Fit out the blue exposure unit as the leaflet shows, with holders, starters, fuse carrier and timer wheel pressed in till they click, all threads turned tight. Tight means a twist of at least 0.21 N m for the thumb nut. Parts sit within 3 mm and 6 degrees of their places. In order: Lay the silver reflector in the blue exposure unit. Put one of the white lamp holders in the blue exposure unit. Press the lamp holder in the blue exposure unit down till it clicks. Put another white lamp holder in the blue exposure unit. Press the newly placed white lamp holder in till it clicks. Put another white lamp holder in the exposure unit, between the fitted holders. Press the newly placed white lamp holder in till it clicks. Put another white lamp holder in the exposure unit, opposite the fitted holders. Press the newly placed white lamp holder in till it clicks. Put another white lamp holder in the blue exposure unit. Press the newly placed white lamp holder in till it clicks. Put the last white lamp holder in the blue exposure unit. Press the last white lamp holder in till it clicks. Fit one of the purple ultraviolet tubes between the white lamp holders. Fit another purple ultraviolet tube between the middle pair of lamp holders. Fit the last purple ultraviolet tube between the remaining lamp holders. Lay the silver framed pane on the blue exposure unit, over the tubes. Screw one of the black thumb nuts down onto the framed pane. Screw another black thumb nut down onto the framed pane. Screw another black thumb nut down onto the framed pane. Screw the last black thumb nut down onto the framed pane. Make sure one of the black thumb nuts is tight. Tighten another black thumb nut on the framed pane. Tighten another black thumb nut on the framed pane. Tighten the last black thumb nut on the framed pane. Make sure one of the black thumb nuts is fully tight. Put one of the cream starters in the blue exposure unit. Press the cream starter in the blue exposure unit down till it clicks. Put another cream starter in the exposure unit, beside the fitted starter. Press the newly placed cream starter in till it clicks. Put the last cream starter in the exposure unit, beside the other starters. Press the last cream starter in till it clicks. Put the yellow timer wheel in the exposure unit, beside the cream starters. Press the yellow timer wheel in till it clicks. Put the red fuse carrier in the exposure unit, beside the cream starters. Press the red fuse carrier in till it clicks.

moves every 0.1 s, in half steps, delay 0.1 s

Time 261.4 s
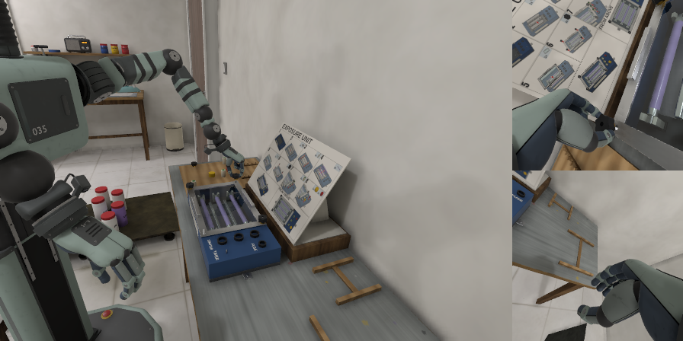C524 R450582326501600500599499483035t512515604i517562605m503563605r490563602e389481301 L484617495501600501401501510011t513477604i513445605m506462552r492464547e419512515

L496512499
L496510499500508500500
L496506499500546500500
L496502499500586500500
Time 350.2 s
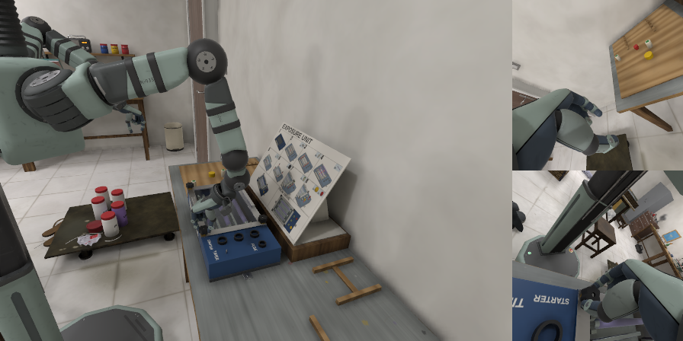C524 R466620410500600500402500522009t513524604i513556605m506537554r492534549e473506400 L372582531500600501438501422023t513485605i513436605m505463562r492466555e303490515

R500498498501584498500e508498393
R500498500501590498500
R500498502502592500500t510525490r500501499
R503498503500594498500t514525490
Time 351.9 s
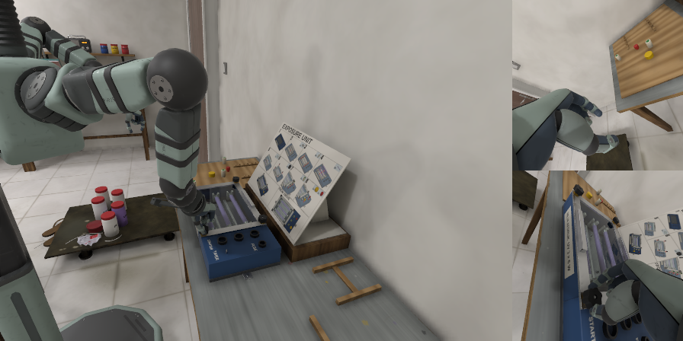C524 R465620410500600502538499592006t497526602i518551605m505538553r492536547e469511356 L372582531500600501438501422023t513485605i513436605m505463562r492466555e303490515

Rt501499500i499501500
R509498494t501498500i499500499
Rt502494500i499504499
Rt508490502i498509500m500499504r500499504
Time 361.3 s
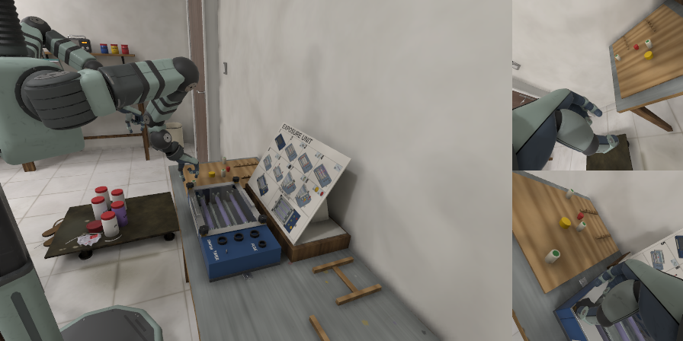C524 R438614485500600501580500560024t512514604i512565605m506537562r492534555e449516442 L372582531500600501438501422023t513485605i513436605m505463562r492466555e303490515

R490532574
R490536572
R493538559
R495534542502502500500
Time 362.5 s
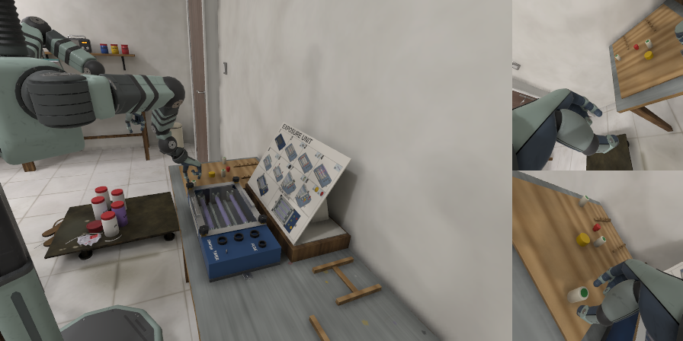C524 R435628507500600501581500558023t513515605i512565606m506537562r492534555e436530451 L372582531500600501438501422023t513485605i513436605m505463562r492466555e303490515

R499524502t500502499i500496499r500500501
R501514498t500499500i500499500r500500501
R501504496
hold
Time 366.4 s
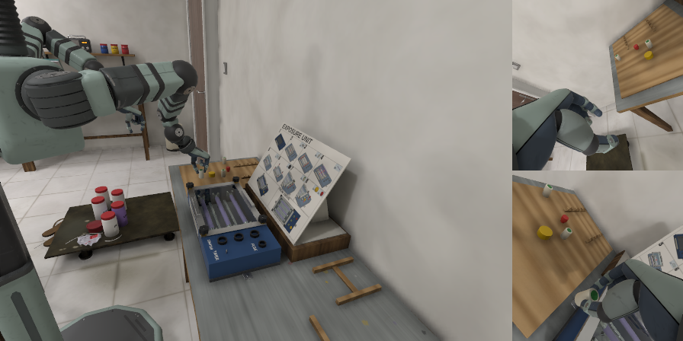C524 R449612494499600501589500546009t513524604i513552605m506538553r492535547e449517442 L372582531500600501437501422023t513485605i513436605m505463562r492466555e303490515

R559496410500520500500
R559498408498520500500e550496441
R557500409499520502500
R557500411500518502500
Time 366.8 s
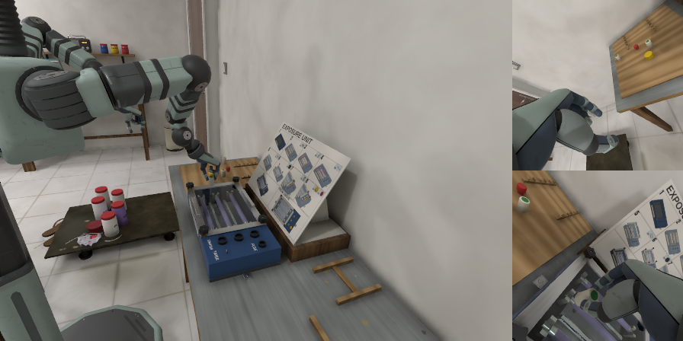C524 R462611475499600501595500531009t513524604i513552605m506538553r492536547e460514430 L372583531500600501438501422023t513485605i513436605m505463562r492466555e303490515

R557500411500518500500
R557500409500520500500
R557498409500520500500e535498420
R555500411498518500500e530502417
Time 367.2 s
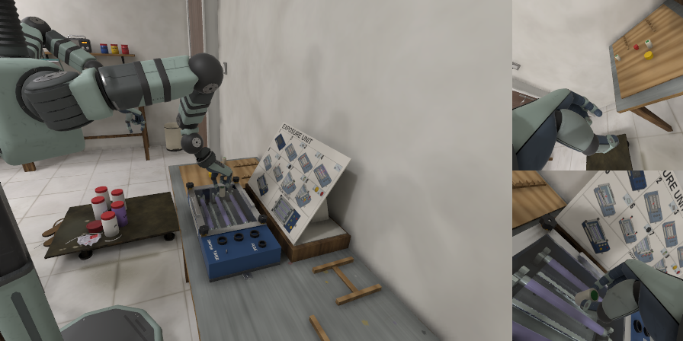C524 R476611455499600502599501517009t513524604i513552605m506538553r492536547e469512415 L372582531500600501438501422023t513485605i513436605m505463562r492466555e303491515

R557500411498518500500e525504412
R557498411500520500500e518500410
R557498409500520500500e511500407
R557500409500520500500
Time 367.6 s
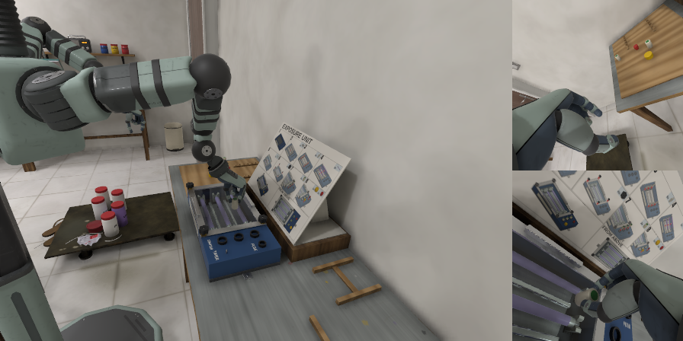C524 R489611436499600502600501503009t513524604i513552605m506538553r492536547e475512395 L372582531500600501438501422023t513485605i513436605m505463562r492466555e303491515

R557500411500520500500
R549506421500516500500
R538516436500512500500
R525516459500508498500
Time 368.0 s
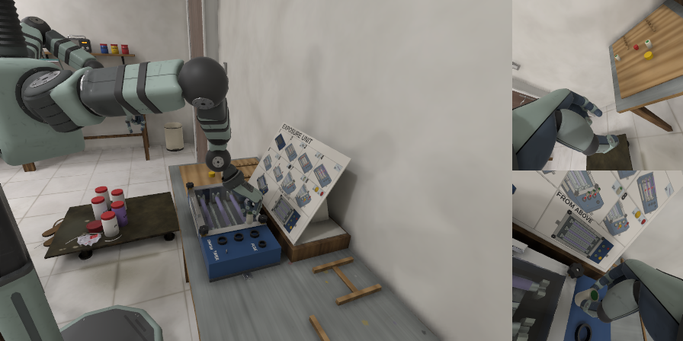C524 R501612417498600502599502488009t513524604i513552605m506538553r492536547e475514374 L372582531500600501438501422023t513485605i513436605m505463562r492466555e303491515

R510506483500504498500
hold
hold
hold
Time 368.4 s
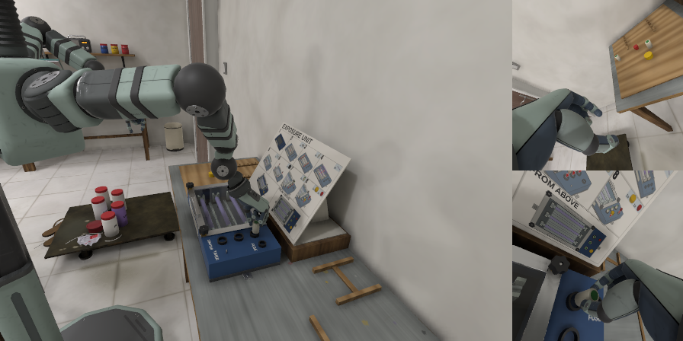C524 R505614411499600502599501485009t513524604i513552605m506538553r492536547e475516370 L373582531500600501438501422023t513485605i513436605m505463562r492466555e303491515

hold
hold
R498498500
hold
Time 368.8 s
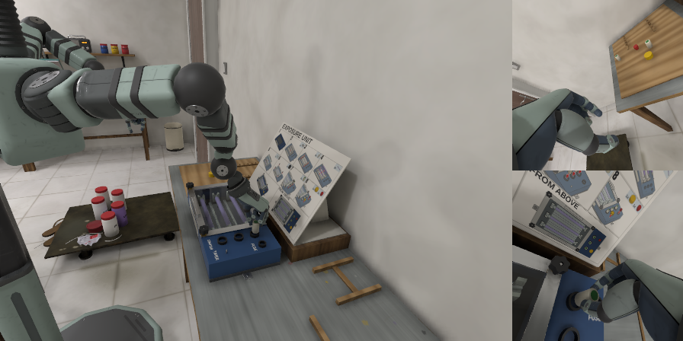C524 R505614411499600502599501485009t513524604i513552605m506538553r492536547e475516370 L372582531500600501438501422023t513485605i513436605m505463562r492466555e303491515

hold
hold
R494502499502500500500t501518494i503483493
R492506500i503482493r500501500
R496508499t502520493i504480492
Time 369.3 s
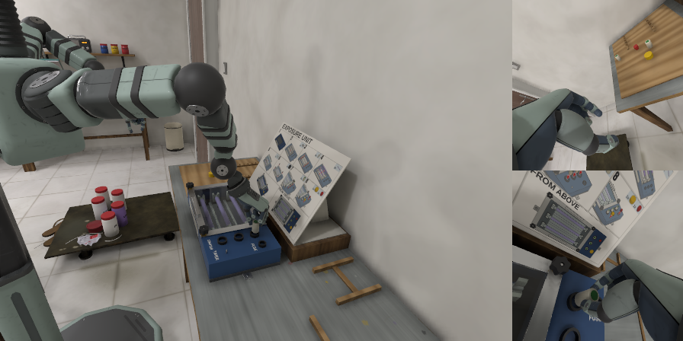C524 R505614412499600502599501485008t513524604i513552605m506538553r492536547e475516370 L372582531500600501438501422023t513485605i513436605m505463562r492466555e303491515

R498508499
R498508499
R498506500
R498504500t507518494i495481491
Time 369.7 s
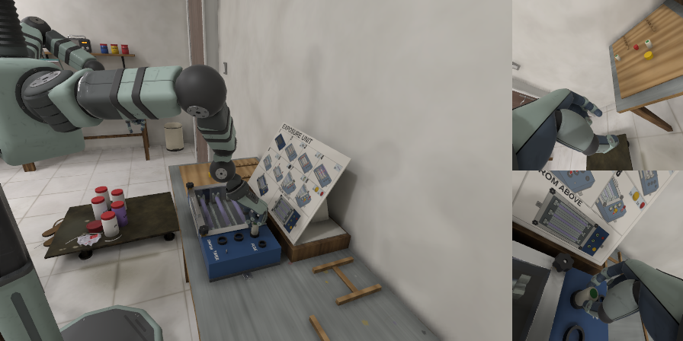C524 R504617412499600502599501485006t509526603i521550606m506538553r492537547e475517371 L372582531500600501438501422023t513485605i513436605m505463562r492466555e303491515

Rt510515496i495483493
Rt511509498i493489495
Rt510506499i492491497
Rt506506499i495491497
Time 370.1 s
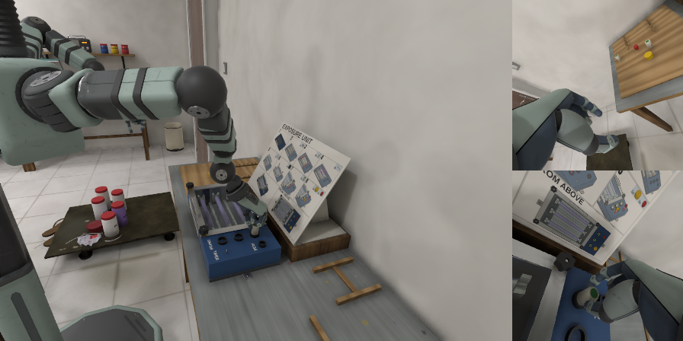C524 R504617412499600503599501485006t509525604i521550606m506538553r492537547e475517372 L372582531500600501438501422023t513485605i513436605m505463562r492466555e303491515

Rt498504499i504496499
Rt493503499i508498500
Rt494502499i506499500
Ri503500500
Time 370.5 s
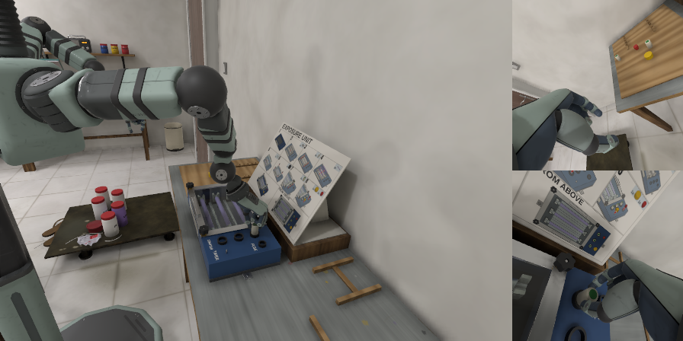C524 R504617412499600503599501485009t511523604i519552606m506538553r492537547e475517372 L372582531500600501438501422023t513485605i513436605m505463562r492466555e303491515

R498498499t500500499i501500499
Rt502497500i499505500m500499503r500499502
Rt504494500i495508499m500499506r500498505
Rt504495501i494507500m500498506r500498505
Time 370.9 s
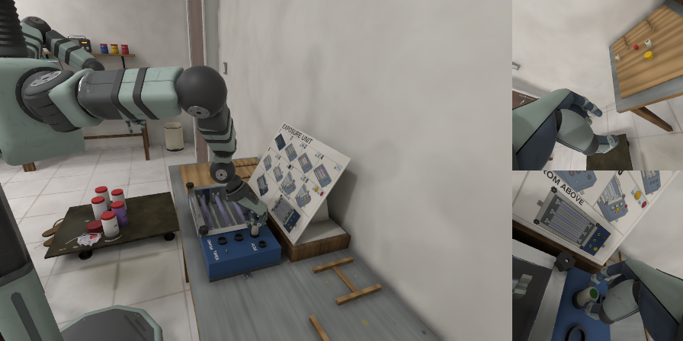C524 R504617412499600503599501485009t508523603i522553606m506538553r492536547e475517372 L372582531500600501438501422023t513485605i513436605m505463562r492466555e303491515

Rt503498501i494503500m499499506r500498506
Ri495500500r500499504
R498490499m500501503
R498480499t500501500
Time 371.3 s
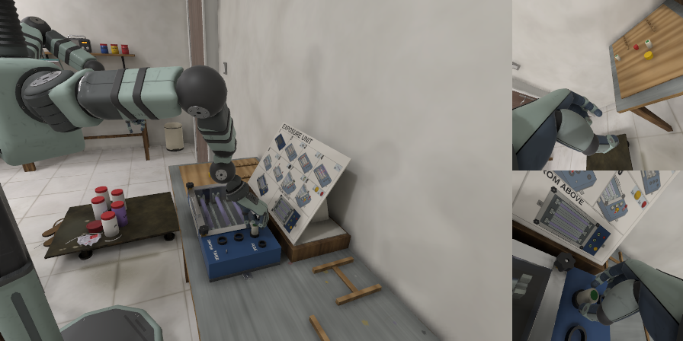C524 R504617412499600503599501485016t512519604i515559606m505536561r492534554e475517372 L372582531500600501438501422023t513485605i513436605m505463562r492466555e303491515

R500476498500500498500i499500500r500500501
R504478499497500497500m500500501
R514486499
R524494497e501506494
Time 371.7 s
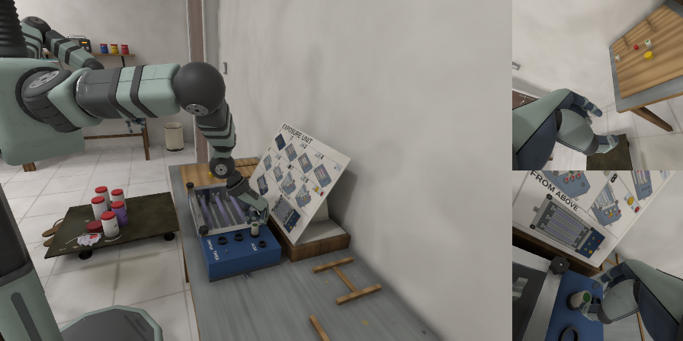C524 R505613412500600502599500485016t512520604i513559606m506537562r492534555e475515370 L372582531500600501438501422023t513485605i513436605m505463562r492466555e303491515

R519502494
R505508495
R500512498
R498514500
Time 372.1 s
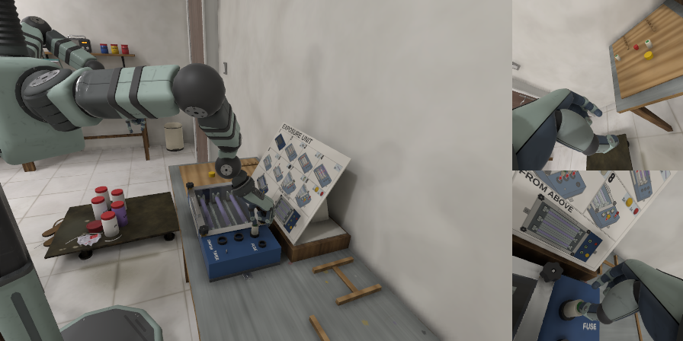C524 R509613411500600501599500485016t512520604i513559606m506537563r492534555e475516369 L373582531500600501438501422023t513485605i513436605m505463562r492466555e303490515

R497520497
R499522494
R501524494
Rt502500501
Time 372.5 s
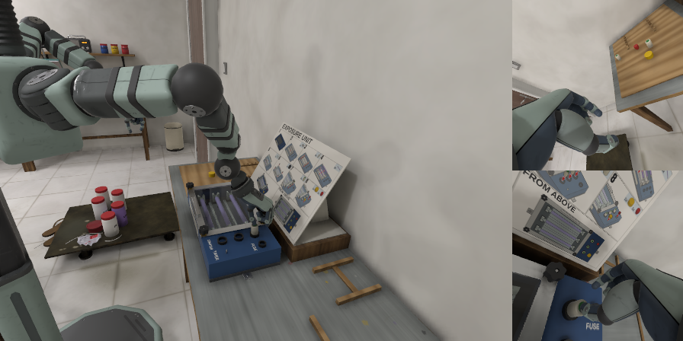C524 R508614412501600502599500485015t511520604i513559606m506537563r492534555e475517370 L371582531501600501438501422023t513485605i513436605m505463562r492466555e303490515

hold
Rt504500502
hold
R500524492
R500524492t505498501i500502500
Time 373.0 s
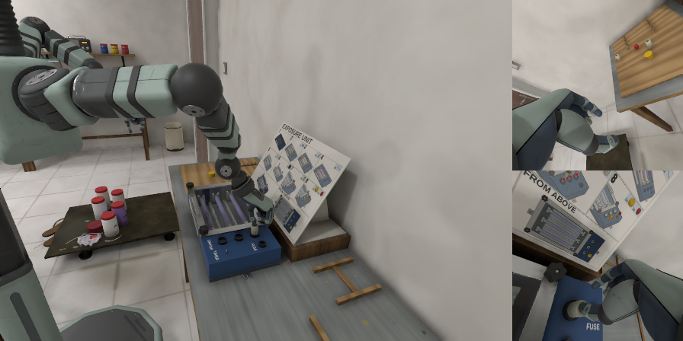C524 R508614412500600502599500485015t510520604i513559606m506537563r492534555e475517370 L372582531501600501438501422023t513485605i513436605m505463562r492466555e303490515

R501516494t506493501i500505500
R499504496t506492501
R498490500t506491501
R495472505
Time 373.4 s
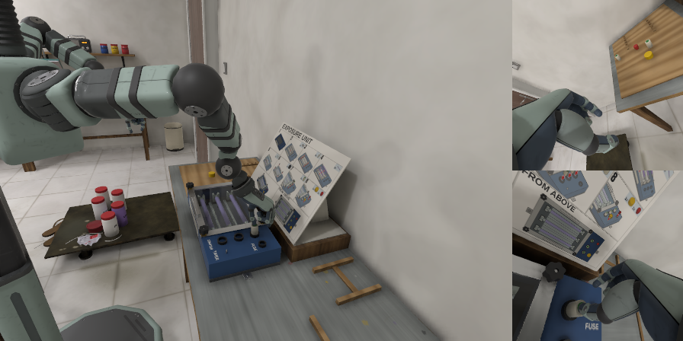C524 R508614412499600502599501485021t514516605i513563606m506537563r492534555e475516370 L373583531500600501438501422023t513485605i513436605m505463562r492466555e303491515

R481458515499490496500t499498500
R465452527500478498500t497502499
R457456537500470500500t496503499
R455462543500466500500
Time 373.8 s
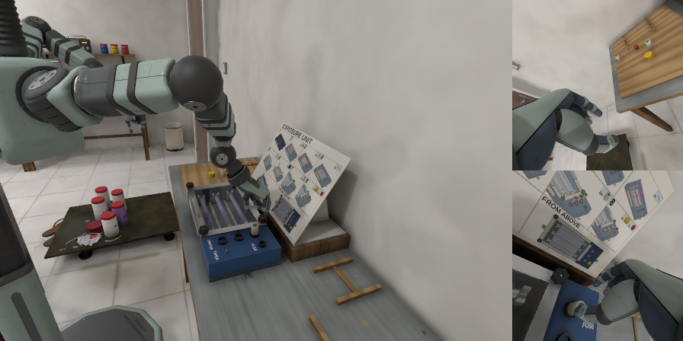C524 R504605416501600501600499496024t515513605i513564606m506537563r492534555e474513368 L372582531500600501438501422023t513485605i513436605m505463562r492466555e303490515

R453468546500466500500
R454470548500466500500
R451470546500466500500e499490504
R449468547502464500500
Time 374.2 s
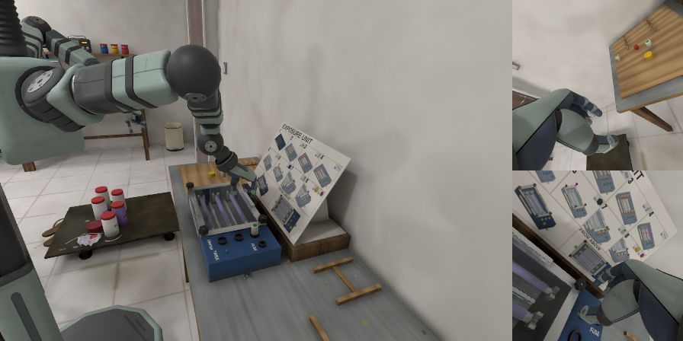C524 R494598427501600501598499522023t513515605i513564606m506537563r492534555e473509368 L373582531500600501438501422023t513485605i513436605m505463562r492466555e303490515

R449468547502464500500
R451470546500464500500
R452470548500464500500
R450468549500464500500
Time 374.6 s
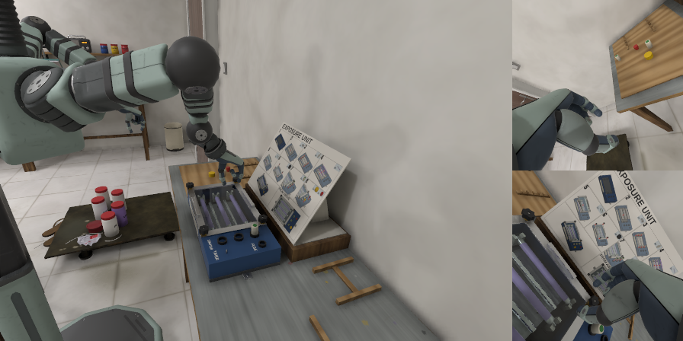C524 R483591437501600501588498548023t513515605i513564606m506537563r492534555e473506370 L372582531500600501438501422023t513485605i513436605m505463562r492466555e303490515

R451468546500466500500
R451470546500466502500
R451470546500466502500
R456470541500468500500
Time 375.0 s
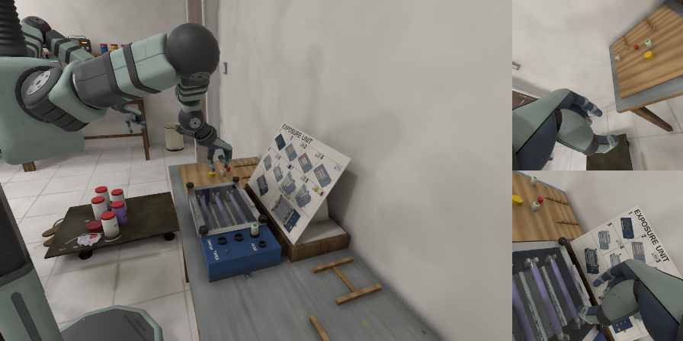C524 R472585448501600501572499570023t513515605i513564606m506537563r492534555e472501374 L372582531500600501438501422023t513485605i513436605m505463562r492466555e303490515

R473480525500480500500
hold
hold
R500500498
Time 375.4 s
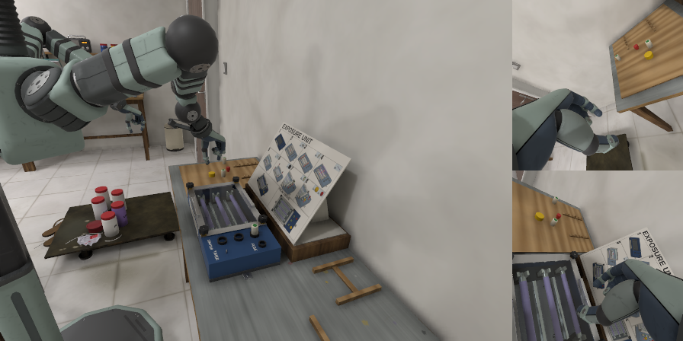C524 R467581453501600501563499578023t513515605i513564606m506537563r492534555e471498377 L372582531500600501438501422023t513485605i513436605m505463562r492466555e303490515

hold
hold
B500500496
B500500488
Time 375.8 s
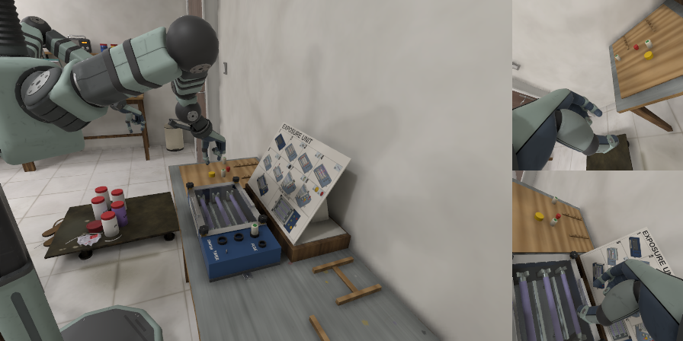C524 R468582453500600501563499578023t513515605i513564606m506537563r492534555e471498377 L372582531500600501437501422023t513485605i513436605m505463562r492466555e303490515

B500500478
B500500469
B500500460
B500500453
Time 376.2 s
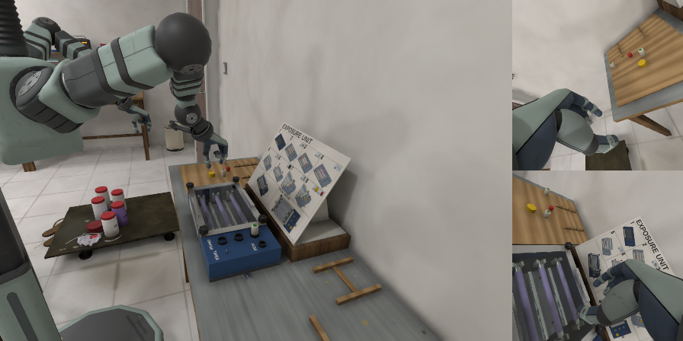C524 R471582444501600501569499572023t513515605i513564606m506537563r492534555e469498370 L382582529501600501432501427023t513485605i513436605m505463562r492466555e310490518

B500500446
B500500440
B500501434
B501501429
